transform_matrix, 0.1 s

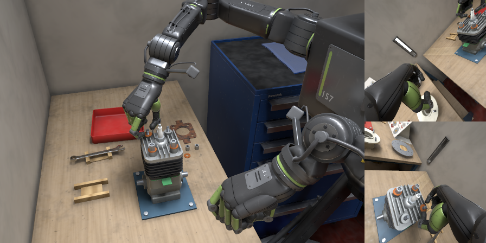R 496 -232 186, 0 0 -100, 85 53 0, 14, tips 17 26 107, 18 66 108, 6 44 65, -10 42 58, -22 42 53. L 435 135 233, 0 0 -100, -92 39 0, 18, tips 17 -23 106, 17 -70 108, 6 -44 74, -10 -40 66, -21 -39 60. Base. Camera 666 440 706, -31 -76 -57, -93 38 0
right matrix: -0.529 0.848 0.000 0.496 0.848 0.529 0.000 -0.232 0.000 0.000 -1.000 0.186; gripper: 0.014; thumb: 0.017 0.026 0.107; index: 0.018 0.066 0.108; middle: 0.006 0.044 0.065; ring: -0.010 0.042 0.058; little: -0.022 0.042 0.053
left matrix: -0.388 -0.922 0.004 0.435 -0.922 0.388 0.002 0.135 -0.004 -0.002 -1.000 0.233; gripper: 0.018; thumb: 0.017 -0.023 0.106; index: 0.017 -0.070 0.108; middle: 0.006 -0.044 0.074; ring: -0.010 -0.040 0.066; little: -0.021 -0.039 0.060
base: 0.000 0.000 0.000

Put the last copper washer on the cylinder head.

right matrix: -0.530 0.848 0.000 0.496 0.848 0.530 0.000 -0.232 0.000 0.000 -1.000 0.192; gripper: 0.018; thumb: 0.016 0.023 0.107; index: 0.017 0.070 0.108; middle: 0.006 0.043 0.072; ring: -0.010 0.042 0.062; little: -0.022 0.041 0.055
left matrix: -0.388 -0.922 0.004 0.435 -0.922 0.388 0.002 0.135 -0.003 -0.003 -1.000 0.233; middle: 0.007 -0.044 0.074
